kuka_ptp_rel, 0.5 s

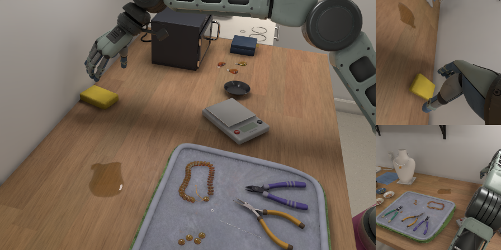R joints -21 41 33 57 7 56 -75, 867 482 98, 29 8 -95, -30 95 -1, 78, tips 13 -5 105, 18 85 105, 3 87 105, -10 86 102, -24 85 88. Camera 97 733 547, 66 -43 -62, -51 -86 5

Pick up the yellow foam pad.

PTP_REL {A1 0.12, A2 6.65, A3 3.22, A4 -2.52, A5 -0.21, A6 2.16, A7 -10.13}
GRIP(79.2)
